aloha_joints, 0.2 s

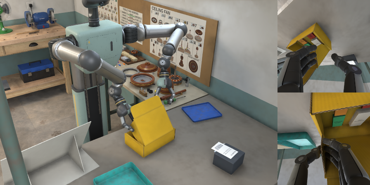R joints 100 2 -129 120 -76 -53 125, 517 -51 937, 74 1 -67, 0 100 1, 0, tips 0 -9 144, 23 5 146, 0 6 147, -23 7 146. L joints 93 72 -105 135 -52 -21 22, 465 216 984, 42 -30 -86, 55 84 -2, 40, tips 0 30 145, 23 -28 147, 0 -28 146, -23 -28 146. Torso joints 788. Base. Camera 1515 -747 1834, -71 52 -48, 59 80 0
[1.619, 1.255, -1.829, 2.363, -0.903, -0.363, 0.392, 0.32, 0.000, 0.030, 0.145, 0.023, -0.028, 0.147, 0.000, -0.028, 0.146, -0.023, -0.028, 0.146, 1.743, 0.038, -2.253, 2.095, -1.329, -0.918, 2.188, 0.00, 0.000, -0.009, 0.144, 0.023, 0.005, 0.146, 0.000, 0.006, 0.147, -0.023, 0.007, 0.146, 0.788, 0.000, 0.000, 0.000]

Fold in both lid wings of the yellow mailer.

[1.560, 1.395, -1.826, 2.371, -0.691, -0.299, -0.085, 0.31, 0.000, 0.029, 0.145, 0.023, -0.028, 0.146, 0.000, -0.028, 0.146, -0.023, -0.027, 0.146, 1.741, 0.036, -2.254, 2.091, -1.331, -0.917, 2.189, 0.00, 0.000, 0.012, 0.132, 0.023, -0.005, 0.141, 0.000, -0.007, 0.141, -0.023, -0.004, 0.142, 0.788, 0.000, 0.000, 0.000]
